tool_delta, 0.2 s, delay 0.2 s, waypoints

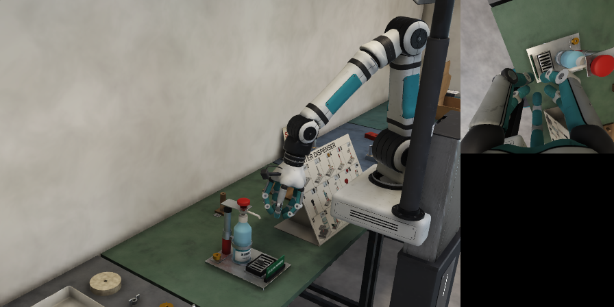R 164 715 1357, -21 97 -9, 28 15 95, 28, tips 0 -22 147, 21 -7 147, 13 17 147, -13 18 146, -21 -7 147. Base. Camera 943, 1 37 93, 100 -3 0

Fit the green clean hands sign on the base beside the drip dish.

R505494470499500500501t500499500i500499500m500500500r500500500l500500500 B500501500
